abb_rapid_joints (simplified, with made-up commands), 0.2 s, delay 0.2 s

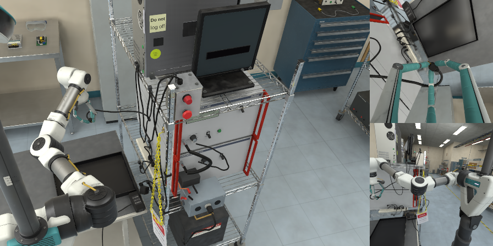R joints 79 -23 60 70 99 101 100, 711 -292 385, 1 -24 -97, 80 58 -13, 17, tips 0 -12 198, 14 9 199, -14 7 199. Torso joints 517. Base. Camera -675 -146 1608, 67 -32 -67, -38 -92 6
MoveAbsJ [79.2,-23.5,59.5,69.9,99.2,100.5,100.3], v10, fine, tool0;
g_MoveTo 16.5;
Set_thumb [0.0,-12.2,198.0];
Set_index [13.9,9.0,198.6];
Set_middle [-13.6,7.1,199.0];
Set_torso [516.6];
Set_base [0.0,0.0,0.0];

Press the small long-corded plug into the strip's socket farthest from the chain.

MoveAbsJ [79.4,-24.2,61.3,70.4,98.2,99.0,100.0], v150, fine, tool0;
g_MoveTo 1.4;
Set_thumb [1.0,-5.7,195.5];
Set_index [-10.6,-3.5,188.1];
Set_middle [7.4,5.0,191.5];
Set_torso [476.7];
Set_base [0.0,0.1,0.0];
